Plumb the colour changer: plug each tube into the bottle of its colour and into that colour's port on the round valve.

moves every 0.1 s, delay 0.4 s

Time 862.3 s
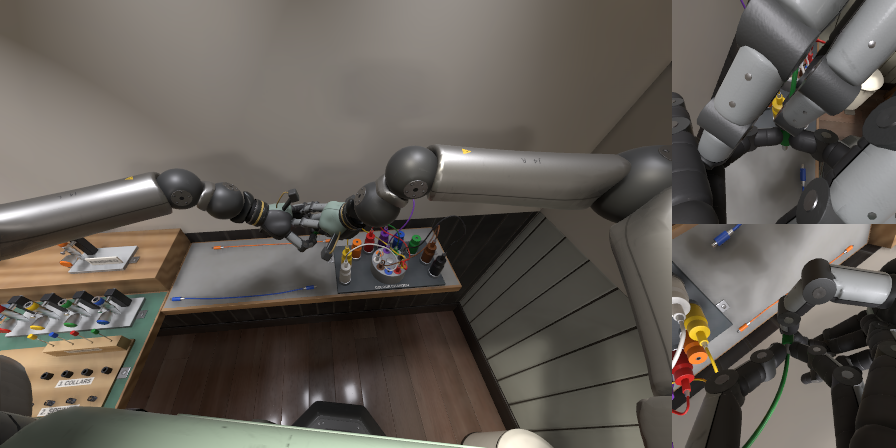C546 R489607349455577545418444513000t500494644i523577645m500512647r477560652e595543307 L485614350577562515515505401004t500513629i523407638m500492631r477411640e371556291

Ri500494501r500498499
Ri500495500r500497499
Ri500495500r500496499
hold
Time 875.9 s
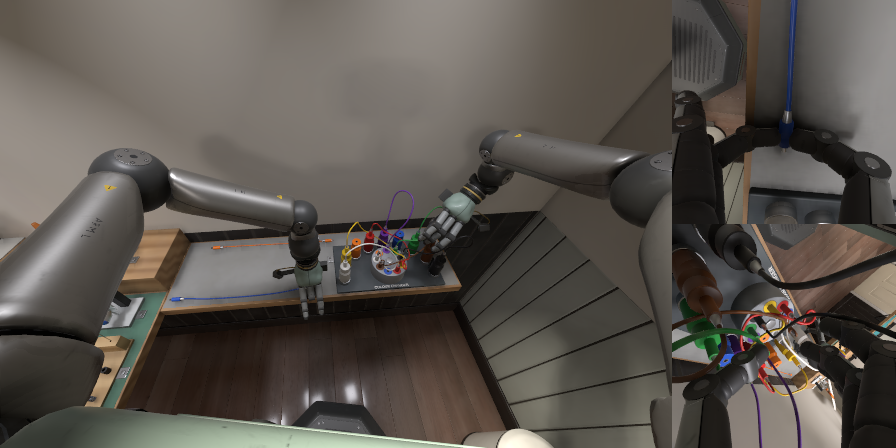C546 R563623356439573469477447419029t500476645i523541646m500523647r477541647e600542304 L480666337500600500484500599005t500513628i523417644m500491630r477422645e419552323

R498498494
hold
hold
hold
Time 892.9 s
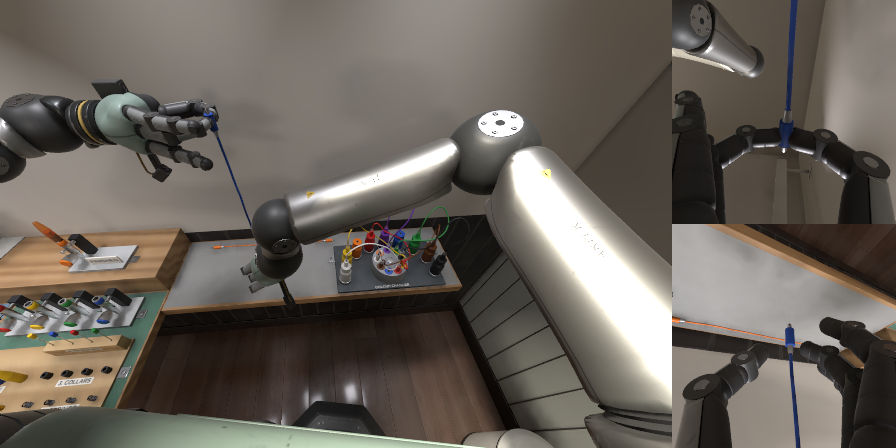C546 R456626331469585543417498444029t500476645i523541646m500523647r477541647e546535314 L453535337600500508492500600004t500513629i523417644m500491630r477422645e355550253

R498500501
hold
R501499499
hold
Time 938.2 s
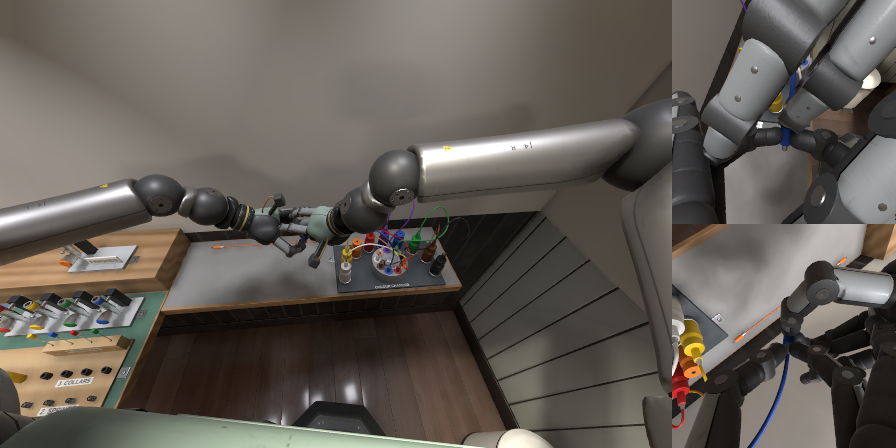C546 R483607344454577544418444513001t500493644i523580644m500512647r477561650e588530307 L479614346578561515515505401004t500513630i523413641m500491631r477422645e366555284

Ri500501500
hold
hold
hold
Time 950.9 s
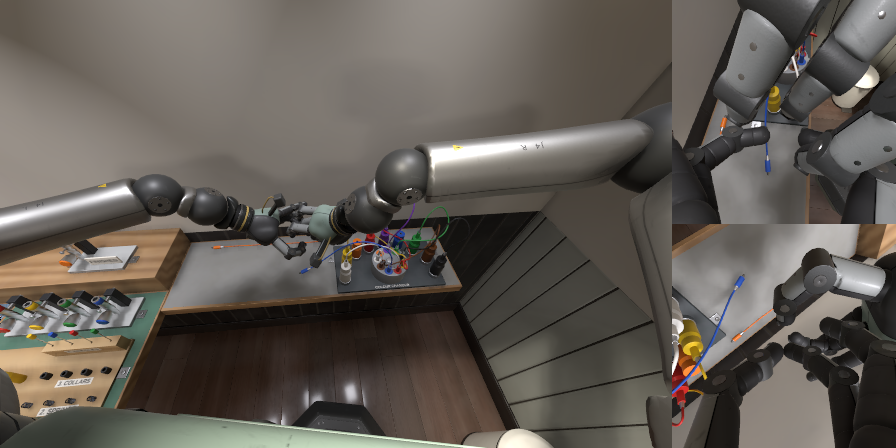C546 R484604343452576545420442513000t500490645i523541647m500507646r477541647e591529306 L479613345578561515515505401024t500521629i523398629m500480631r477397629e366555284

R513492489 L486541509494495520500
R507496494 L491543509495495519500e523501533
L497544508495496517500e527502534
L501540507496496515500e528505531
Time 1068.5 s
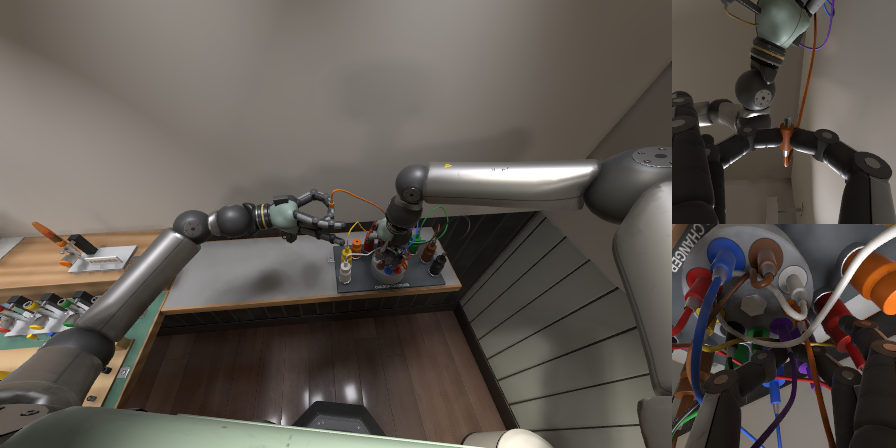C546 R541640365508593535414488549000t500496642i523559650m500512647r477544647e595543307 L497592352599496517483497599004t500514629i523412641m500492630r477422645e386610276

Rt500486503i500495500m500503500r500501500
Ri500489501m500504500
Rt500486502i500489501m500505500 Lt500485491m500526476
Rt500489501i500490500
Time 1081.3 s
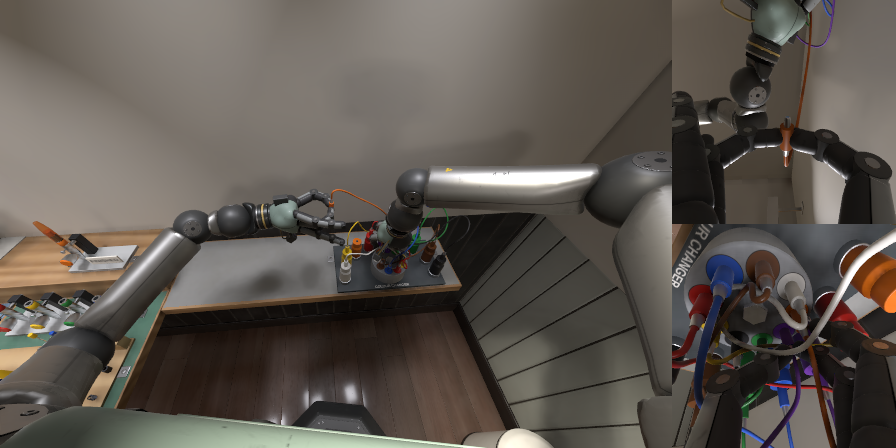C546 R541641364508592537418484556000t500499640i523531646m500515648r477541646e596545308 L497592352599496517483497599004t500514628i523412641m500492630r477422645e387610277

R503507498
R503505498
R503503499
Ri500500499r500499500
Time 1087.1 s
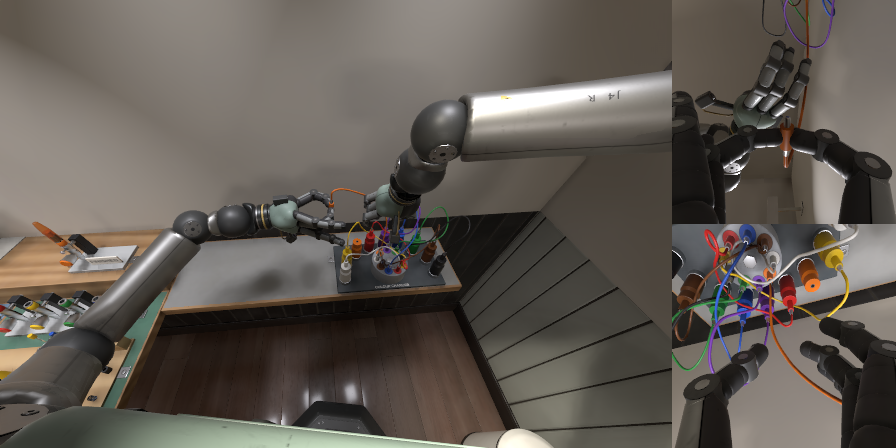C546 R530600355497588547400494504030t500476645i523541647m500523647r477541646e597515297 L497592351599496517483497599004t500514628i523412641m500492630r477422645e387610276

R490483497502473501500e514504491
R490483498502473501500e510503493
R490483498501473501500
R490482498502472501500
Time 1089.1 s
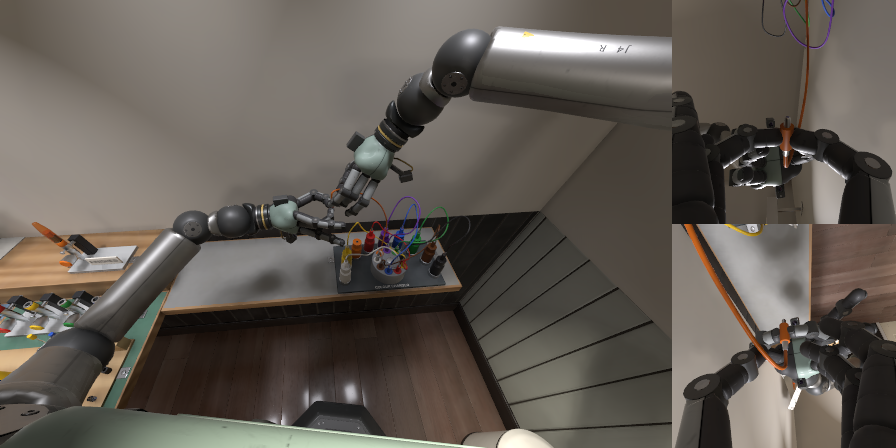C546 R501580352445584499499498400030t500476645i523541647m500523647r477541646e597515297 L497592351599496517483497599004t500514628i523412641m500492630r477422645e387610275

R497501498
R493503498500500499500
R492504498
R492504499500500499500
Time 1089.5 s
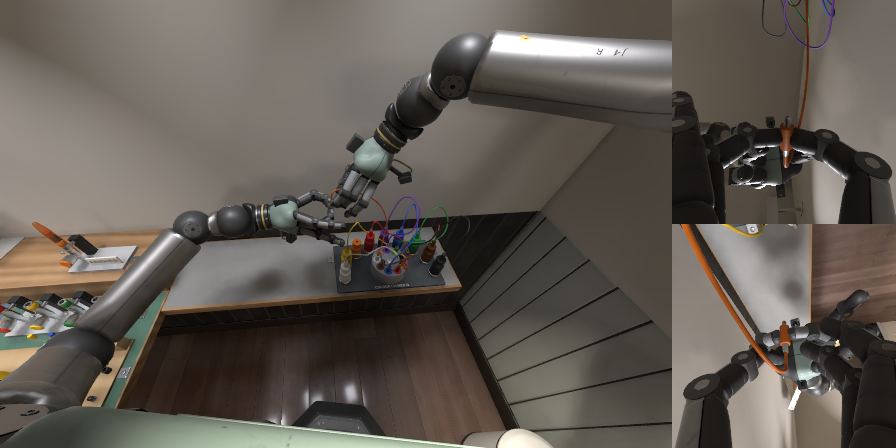C546 R501581352445584499498498400030t500476645i523541647m500523647r477541646e597516297 L497592351599496517483497599004t500514628i523412641m500492630r477422645e386610275

R494503499
R496501498
R499500498
hold
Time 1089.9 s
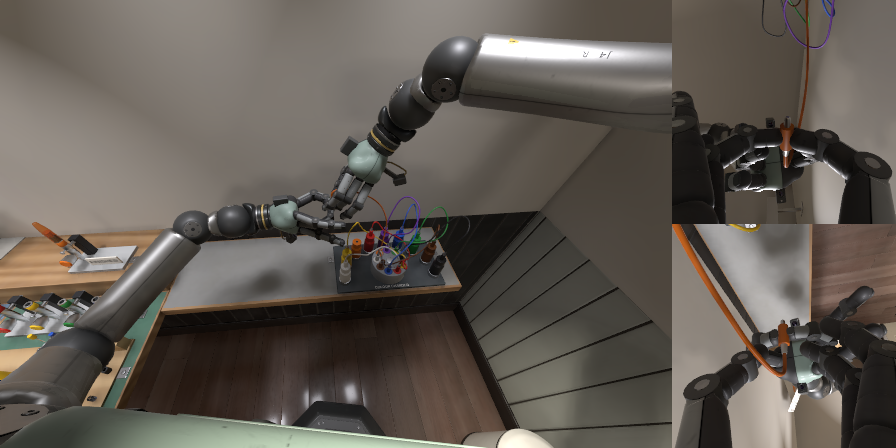C546 R498583352446584499498498400030t500476645i523541647m500523647r477541646e595516299 L497592351599496517483497599004t500514628i523412641m500492630r477422645e386610275

hold
hold
R501499499501500500500
hold
R502499499
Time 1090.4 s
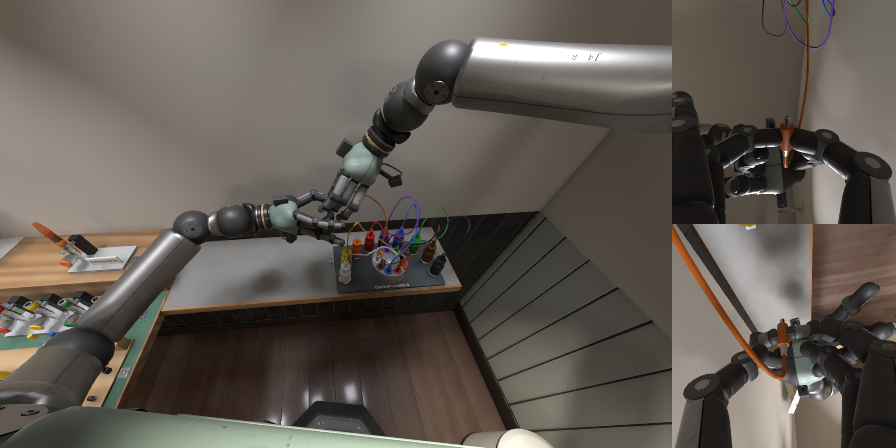C546 R497584352446584499498498400030t500476645i523541647m500523647r477541646e593516300 L497592351599496517483497599004t500514628i523412641m500492630r477422645e386610275

hold
hold
hold
Rt500515500i500508500m500490500
hold
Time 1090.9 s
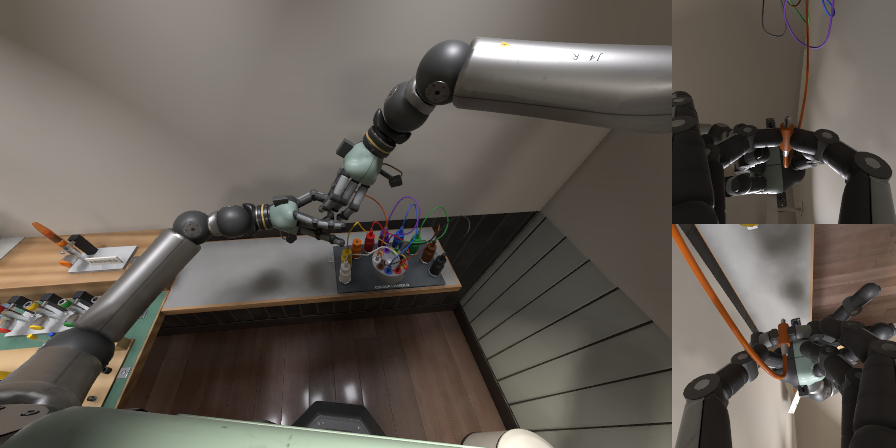C546 R497584352446584500498499400030t500476645i523541647m500523647r477541646e594516300 L497592351599496517483497599004t500514628i523412641m500492630r477422645e386610275

Rm500489500
Rm500489498
hold
Rm500493498
Rt500503499m500490497
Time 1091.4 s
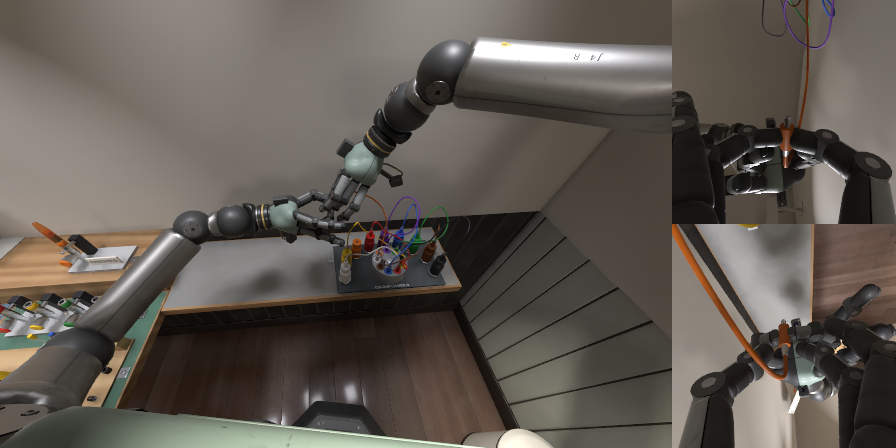C546 R497584352446584500498499400015t500484646i523546647m500517647r477541646e594516299 L497592351599496517483497599004t500514628i523412641m500492630r477422645e386610275

Rt500504498m500487495
Rt500506497m500485494
Rt500507497m500484493
Rt500508496m500484492
Rt500509496m500484492
hold
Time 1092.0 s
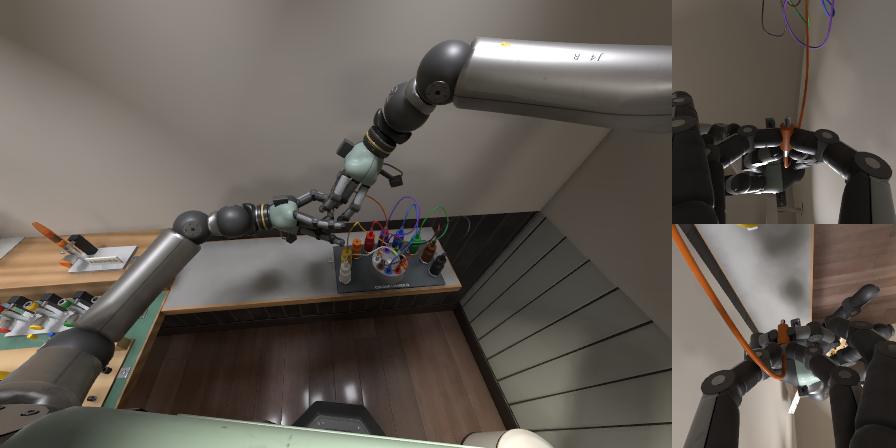C546 R497584352446584500498499400002t500489645i523549647m500509647r477541646e594516299 L497592351599496517483497599004t500514628i523412641m500492630r477422645e386610275

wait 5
Lt500484490m500526478
hold
hold
Rt500485500m500508499
Rt500487498
Rt500489497m500508499
Rt500493500m500510500
Rt500498501m500507501
Rt500501502m500503501
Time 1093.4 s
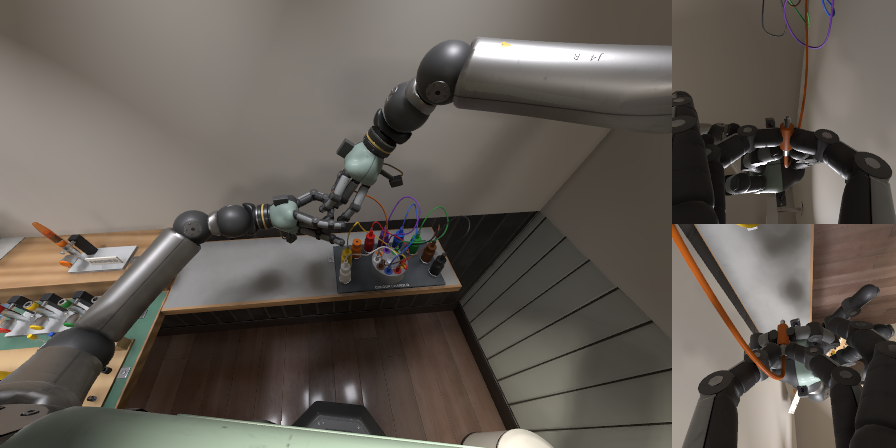C546 R497584352446584500498499400008t500485645i523549647m500511646r477541646e594516299 L497592351599496516483497599004t500514628i523412641m500492630r477422645e386610276

Rm500500501
hold
hold
hold
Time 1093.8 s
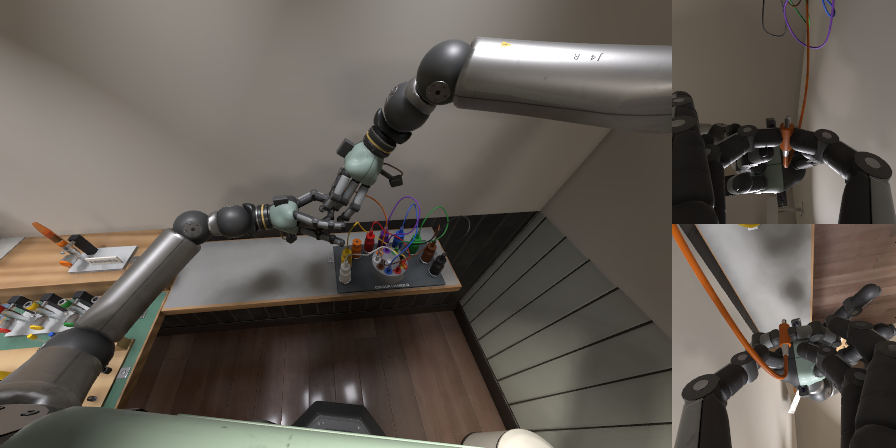C546 R497584352446584500498499400026t500476644i523549647m500520646r477541646e594516299 L497592351599496516483497599004t500514628i523412641m500492630r477422645e386610275

hold
Rt500512500m500490500
hold
Rm500490499
Rm500492499
Rm500493499
Rt500503499m500490497
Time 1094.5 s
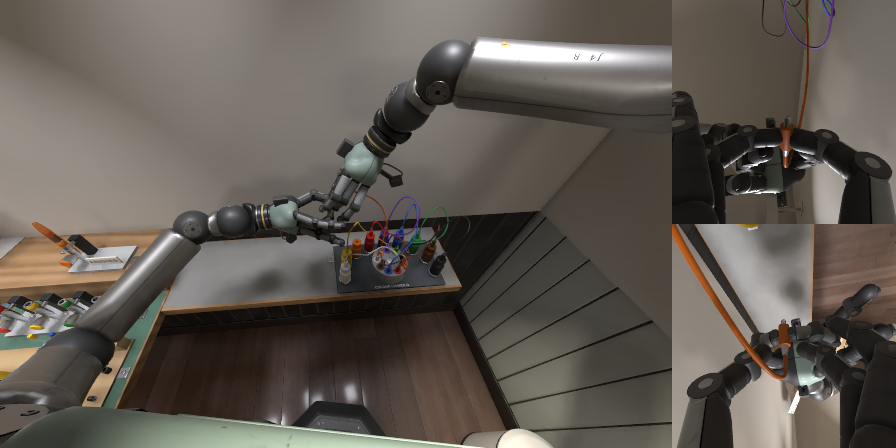C546 R497584352446584500498499400020t500480645i523549647m500518647r477541646e594516300 L497592351599496517483497599004t500514628i523412641m500492630r477422645e386610275

Rt500504499m500487496
Rt500505498m500485494
Rt500507498m500484493
Rt500508497m500484492
Rt500510496
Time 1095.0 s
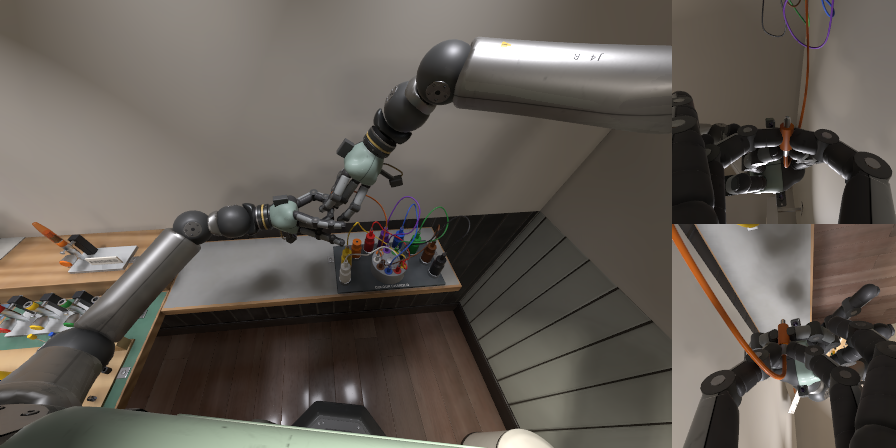C546 R497584352446584500498499400003t500489645i523549647m500509647r477541646e594516299 L497592351599496517483497599004t500514628i523412641m500492630r477422645e386610275

hold
Rt500502499m500497498 Lt500488493i500499499m500521484
Rt500503498m500497497 Lt500496498i500499500m500508496
Rt500504498m500495497 Lt500501500m500501500
Rt500505498m500492496 Li500499499m500499500
Rt500505498m500489495 Lt500500499
Rt500506498 Lt500500499m500499499
Lt500503499i500499499m500497499r500498499
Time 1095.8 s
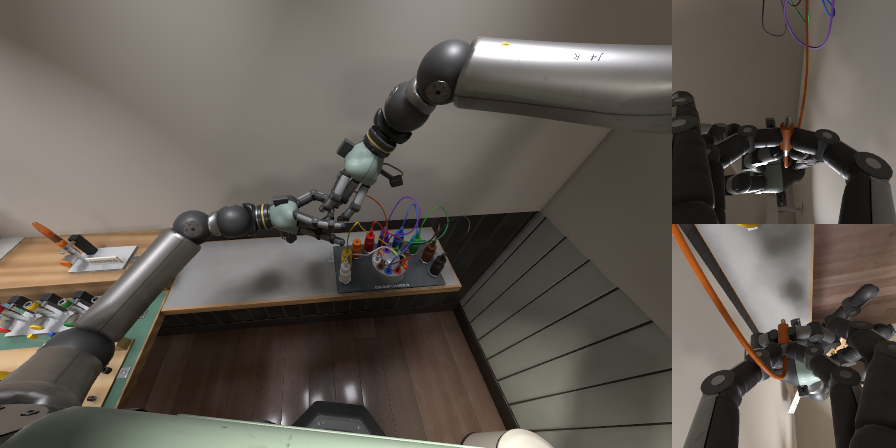C546 R497584352446584500498499400003t500489645i523549647m500510647r477541646e594516299 L497592351599496516483497599005t500514629i523413642m500492630r477422645e386610275

Lt500507500i500495497m500491500r500491495
Lt500512501i500490493m500488500r500486493
Lt500509501i500489492r500482489
Lt500504500i500494495r500486491
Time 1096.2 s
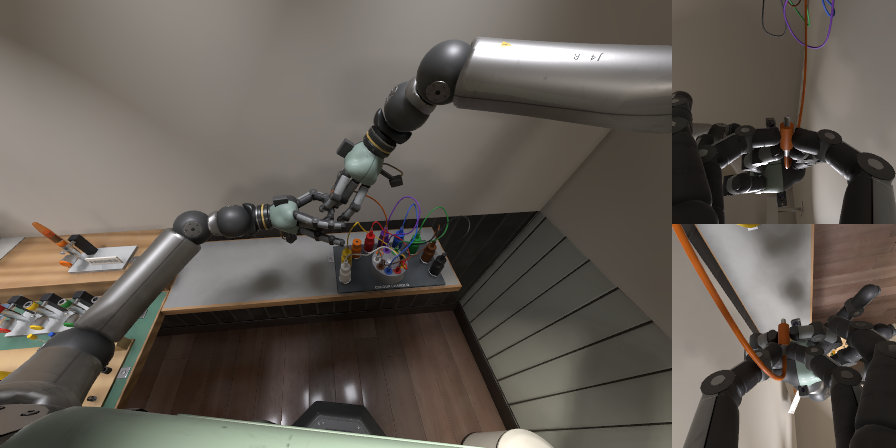C546 R497584352446584500498499400002t500490645i523549647m500509646r477541646e594516299 L497592351599496517483497599009t500516629i523413641m500490630r477422645e386610275

Li500496497r500490492
Lt500499500i500495496r500494495
Lr500496497
hold
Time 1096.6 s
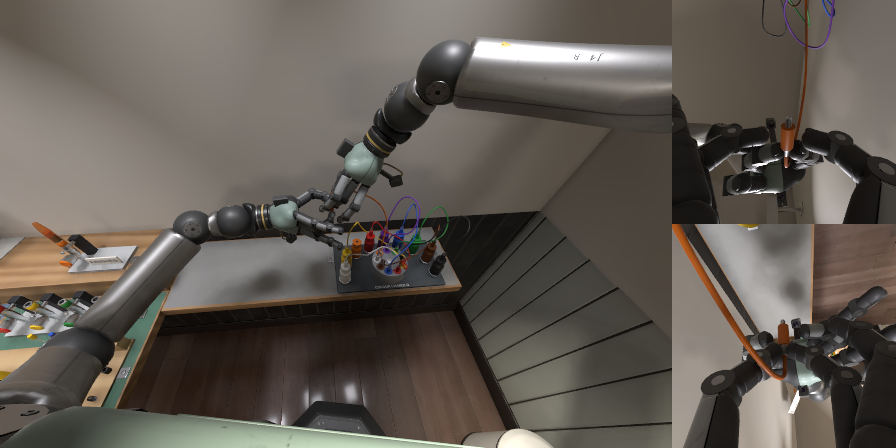C546 R497584352446584500498499400002t500490645i523549647m500509646r477541646e594516300 L497592351599496517483497599029t500525629i523403634m500479630r477406636e386610275

Lr500499499
L499499498i500498498
L490498497
R502499498 L479497495r500497497
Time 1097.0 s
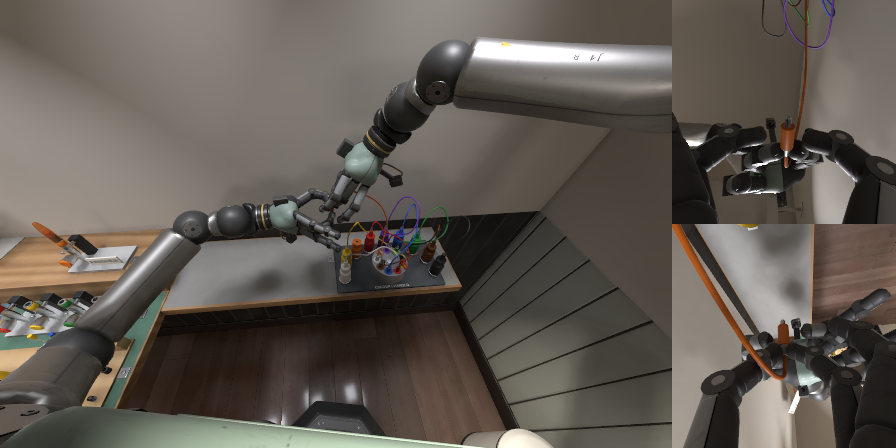C546 R497584352446584500498499400002t500490645i523549647m500509646r477541646e594516300 L497592351599496517483497599030t500525629i523399631m500477630r477398629e386610275

R510500498500501500500 L466497493
R518500499500503500500 L456496491r500496496
R517502501500511500500e514501493 L453496488e476485476
R512504503500519499500 L453497485
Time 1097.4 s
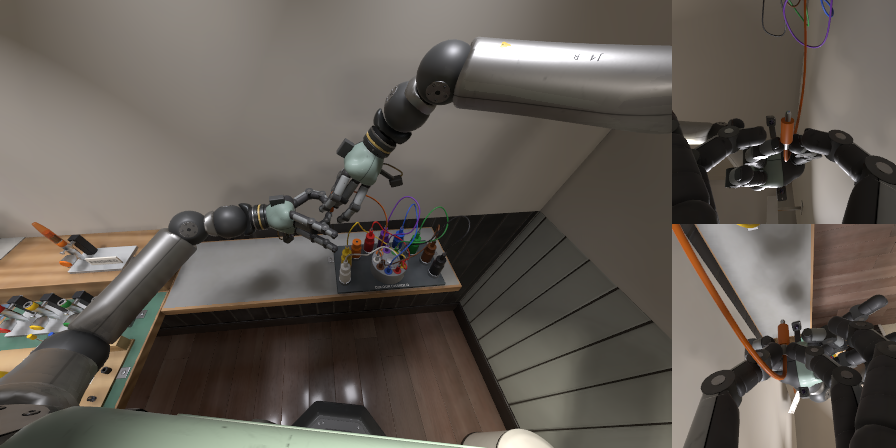C546 R497584352446584500498499400002t500490645i523549647m500509646r477541646e593516299 L494592351599496517483497599030t500525629i523399631m500477630r477401632e385609274

R509505504500523499500 L457499478
R508506505500525499500 L459501471
R508506504500525499500 L465503466500501499500
R508506504500524499500 L472503466
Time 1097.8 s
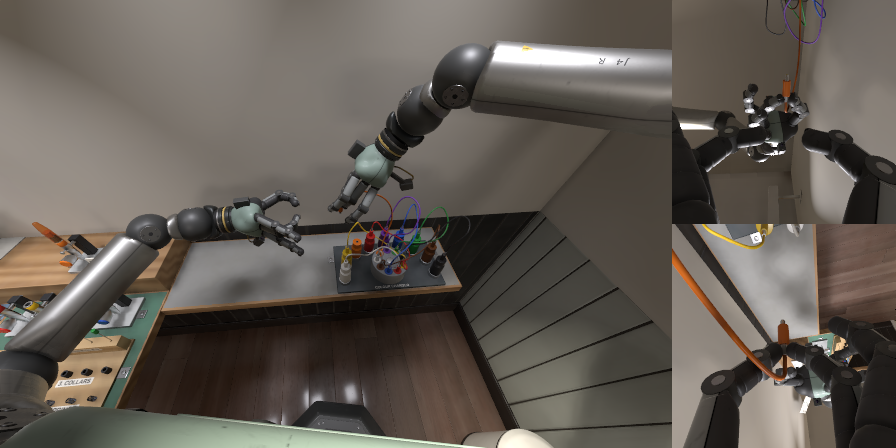C546 R503585353447585506487498401002t500490645i523549647m500509646r477541646e599517297 L475591347598496517483497598030t500525629i523399631m500477630r477400632e375603265

R509506505500524499500 L480503472
R509507505500524499500e494496502 L487502481
R508506505500524499500 L494501490
R508506505500525499500
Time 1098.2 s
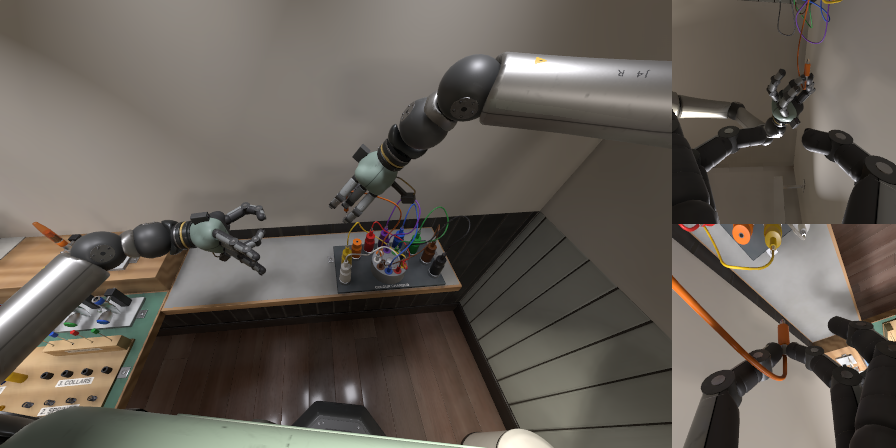C546 R507588356454585524452499412002t500490645i523549647m500509646r477541646e602518296 L458591335599496517483497599030t500525629i523399631m500477630r477400632e365595248

R507506505500524499500 L501499499
R507506505500524499500
R508506505500524499500
R508507505500524499500e476494508
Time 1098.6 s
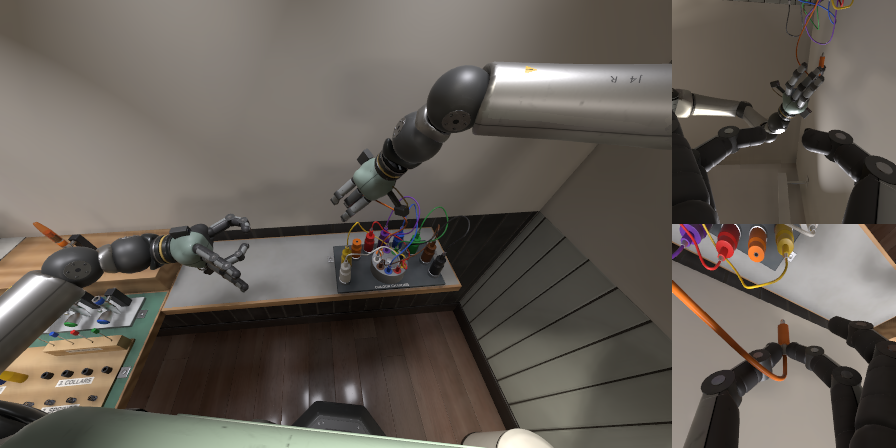C546 R510591359466586539424499435002t500490645i523549647m500509646r477541646e601517297 L452592329599495516483497599030t500525629i523399631m500477630r477400632e363592238

R509511505500525499500
R509515505501524499500
R509522504500521499500
R509526503500518499500
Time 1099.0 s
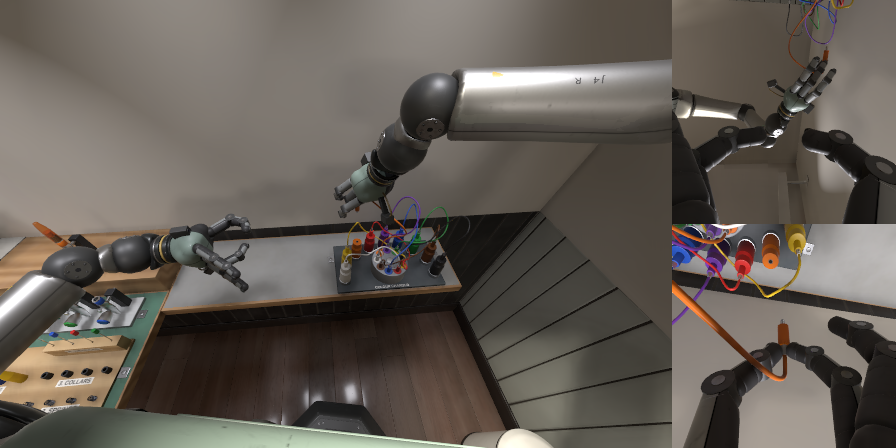C546 R513594362483586548406500467002t500490645i523549647m500509646r477541646e594516300 L452592329599495516484497599030t500525629i523399631m500477630r477400632e363592238

R507523501500514499500
R506517500500511500500
R503509499500506500500
hold
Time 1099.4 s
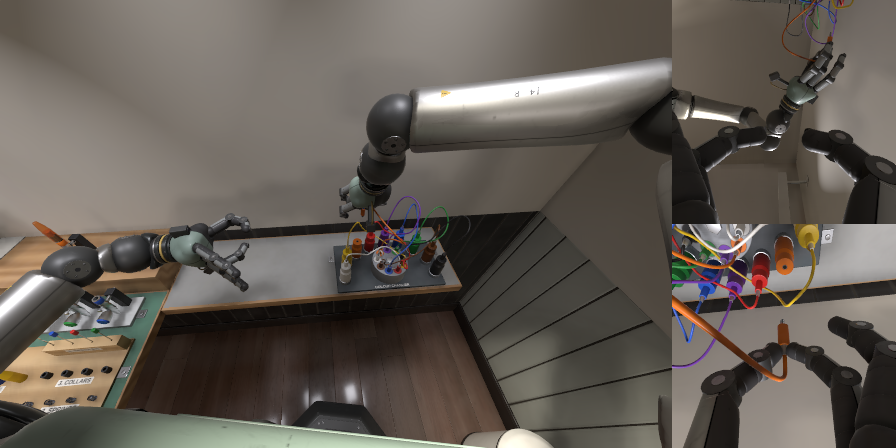C546 R517602365501587550400501500002t500490645i523549647m500509646r477541646e584516304 L453592329599495516484497599030t500525629i523399631m500477630r477400632e363592238

R501499499
hold
hold
hold
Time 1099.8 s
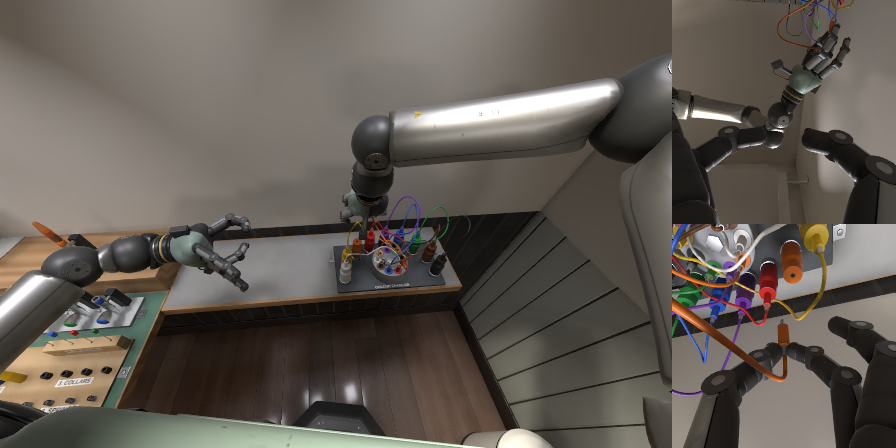C546 R519608365508587549401502513002t500490645i523549647m500509646r477541646e578520307 L453592328599495516484497599030t500525629i523399631m500477630r477400632e363592238

hold
R497508500502500501500
R493516502503500502500
R493520502e492511506
R496520501502500501500
R498519499501500501500
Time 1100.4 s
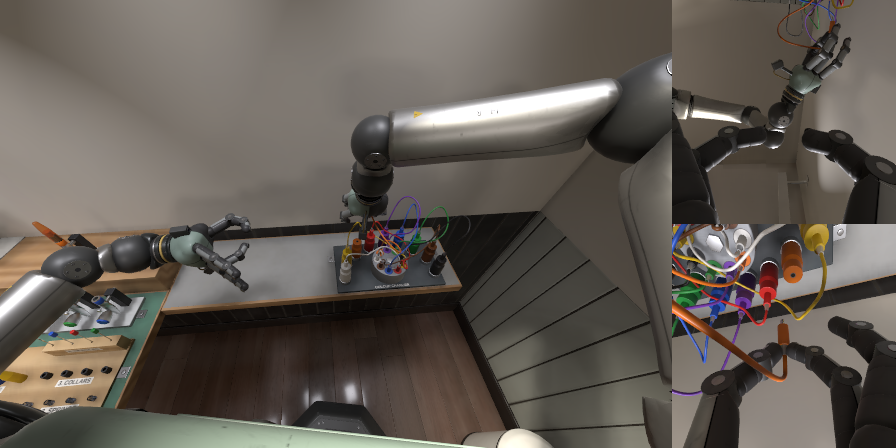C546 R519608365508587549401502513002t500490645i523549647m500509646r477541646e578520307 L453592328599495516484497599030t500525629i523399631m500477630r477400632e363592238

R500519498
R501517499
R501515499
R501509499
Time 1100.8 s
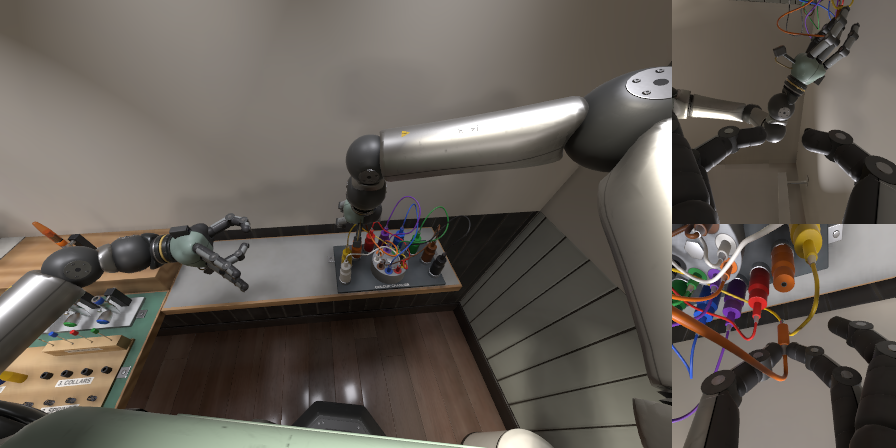C546 R516616366507585552401500513002t500490645i523549647m500509646r477541646e576525310 L453592328599495516484497599030t500525629i523399631m500477630r477400632e363592238

hold
hold
hold
R501503498
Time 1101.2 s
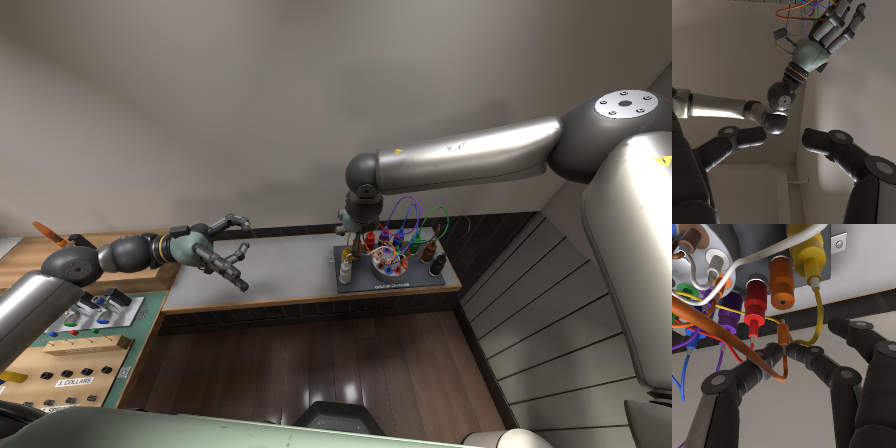C546 R516623367506585552401499513002t500490645i523549647m500509646r477541646e575530311 L453592328599495516484497599030t500525629i523399631m500477630r477400632e363592238

R500508499501500501500
R500509499
R501506499
R501503499
hold
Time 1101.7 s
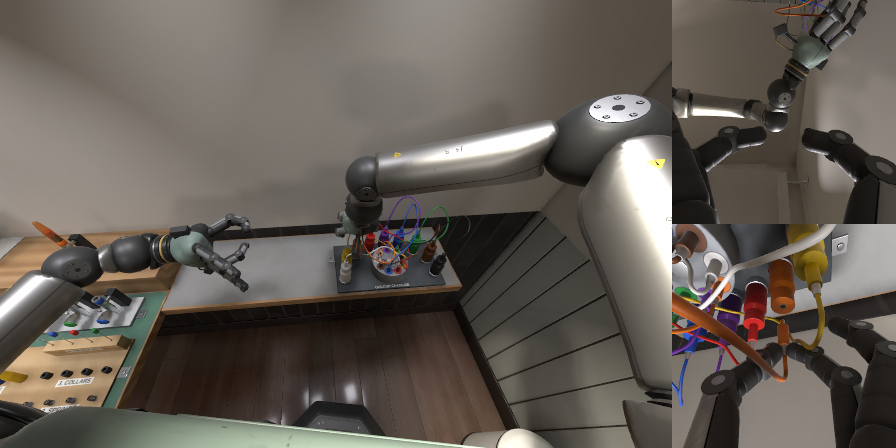C546 R516626367506585552401499513002t500490645i523549647m500509646r477541646e575531312 L453592328599495516484497599030t500525629i523399631m500477630r477400632e363592238

hold
hold
R500499499499500500500
R500499499498500500500
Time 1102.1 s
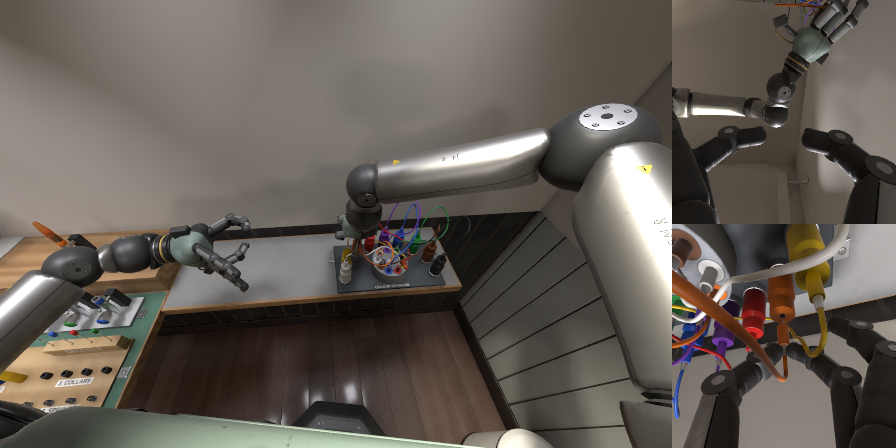C546 R516629367506585553401498513002t500490645i523549647m500509646r477541646e575533312 L453592328599495516484497599030t500525629i523399631m500477630r477400632e363592238

R500501499
R501502499
R501503499
R501503499
R501503498e497501501
